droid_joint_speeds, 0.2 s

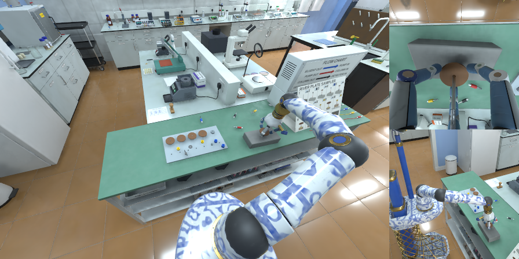R joints 70 63 64 75 -54 66 -77, 546 -339 90, 15 1 -99, 33 94 6, 56, tips 0 -36 146, 31 18 146, -31 17 147. Torso joints 508. Base. Camera 19 143 731, 67 -7 -74, -10 -99 0

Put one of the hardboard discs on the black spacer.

[0.00, -0.03, 0.02, -0.03, 0.03, 0.04, -0.02, 0.56, 0.000, -0.016, 0.001, 0.019, 0.007, 0.000, -0.018, 0.010, 0.001, 0.000, 0.000, 0.000, 0.00]
